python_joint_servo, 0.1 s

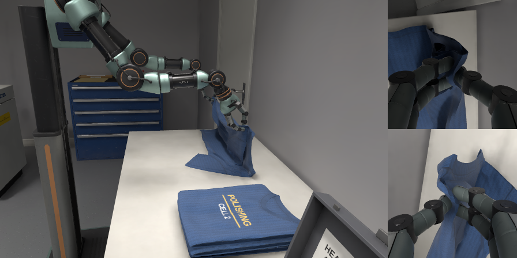R joints 29 6 66 6 -63 163, 694 -297 218, 53 -2 -85, -82 -25 -51, 0, tips 0 -7 145, 12 7 146, -12 7 146. L joints 40 5 48 8 -56 163, 738 279 218, 52 -3 -85, 83 -22 52, 0, tips 0 8 145, 12 -5 146, -12 -5 146. Torso joints 938. Base. Camera 254 -1328 559, 21 93 -31, 98 -22 2
right.servo_j([0.503, 0.113, 1.149, 0.099, -1.094, 2.846])
right.gripper.move(0.000)
right.move_thumb(0.000, -0.007, 0.145)
right.move_index(0.012, 0.007, 0.146)
right.move_middle(-0.012, 0.007, 0.146)
left.servo_j([0.696, 0.086, 0.835, 0.135, -0.979, 2.837])
left.gripper.move(0.000)
left.move_thumb(0.000, 0.008, 0.145)
left.move_index(0.012, -0.005, 0.146)
left.move_middle(-0.012, -0.005, 0.146)
torso.move(0.938)
base.move(0.000, 0.000, 0.000)

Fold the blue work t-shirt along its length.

right.servo_j([0.449, 0.114, 1.191, 0.101, -1.081, 2.852])
right.move_thumb(0.000, 0.020, 0.128)
right.move_index(0.012, -0.012, 0.135)
right.move_middle(-0.012, -0.014, 0.135)
left.servo_j([0.641, 0.088, 0.885, 0.135, -0.971, 2.839])
left.move_thumb(0.000, -0.020, 0.128)
left.move_index(0.012, 0.016, 0.135)
left.move_middle(-0.012, 0.016, 0.135)
